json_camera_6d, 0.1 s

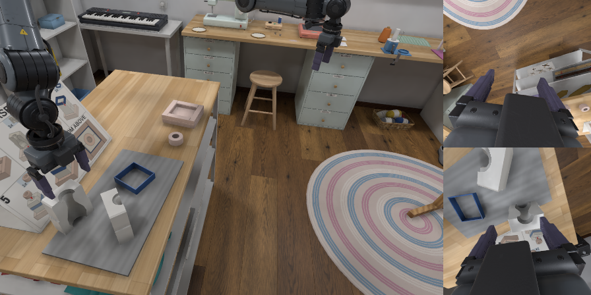R -387 79 673, -5 75 66, -48 56 -67, 94. L 404 -343 1088, -5 75 66, -63 49 -61, 94. Base. Camera 1526, 5 -75 -66
{"right": {"position": [-0.387, 0.079, 0.673], "rotation": [0.875, 0.352, -0.332, -0.481, 0.561, -0.673], "gripper": 0.094}, "left": {"position": [0.404, -0.343, 1.088], "rotation": [0.777, 0.443, -0.448, -0.628, 0.486, -0.608], "gripper": 0.094}, "base": [0.000, 0.000, 0.000]}

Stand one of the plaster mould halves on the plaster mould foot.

{"right": {"position": [-0.406, 0.094, 0.671], "rotation": [0.878, 0.349, -0.328, -0.476, 0.560, -0.678], "gripper": 0.094}, "left": {"position": [0.404, -0.343, 1.088], "rotation": [0.777, 0.443, -0.448, -0.628, 0.487, -0.608], "gripper": 0.094}, "base": [0.000, 0.000, 0.000]}
